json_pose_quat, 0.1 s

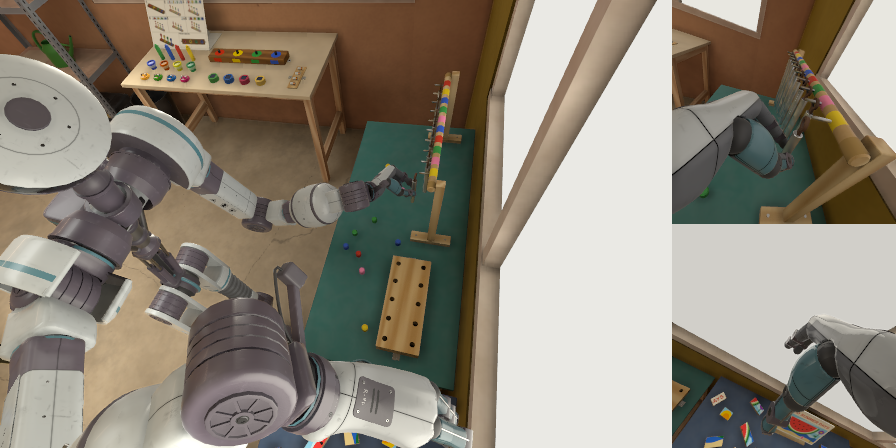R 710 -264 745, 0 0 -100, 100 0 0, 119, tips 21 -14 152, 30 130 154, 6 130 155. L 647 465 257, 75 17 -64, 22 -97 0, 2, tips 22 -42 153, 25 -73 155, 9 -55 79. Base. Camera 717 -313 1253, -24 50 -83, 96 26 -13
{"right": {"position": [0.710, -0.264, 0.745], "rotation": [0.001, 0.707, 0.708, 0.001], "gripper": 0.119, "thumb": [0.021, -0.014, 0.152], "index": [0.030, 0.130, 0.154], "middle": [0.006, 0.130, 0.155]}, "left": {"position": [0.647, 0.465, 0.257], "rotation": [0.047, -0.899, -0.103, -0.423], "gripper": 0.002, "thumb": [0.022, -0.042, 0.153], "index": [0.025, -0.073, 0.155], "middle": [0.009, -0.055, 0.079]}, "base": [0.000, 0.000, 0.000]}

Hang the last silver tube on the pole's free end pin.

{"left": {"position": [0.650, 0.473, 0.262], "rotation": [0.072, -0.895, -0.154, -0.413], "gripper": 0.000, "thumb": [0.024, -0.051, 0.151], "index": [0.026, -0.063, 0.152], "middle": [0.009, -0.056, 0.078]}}
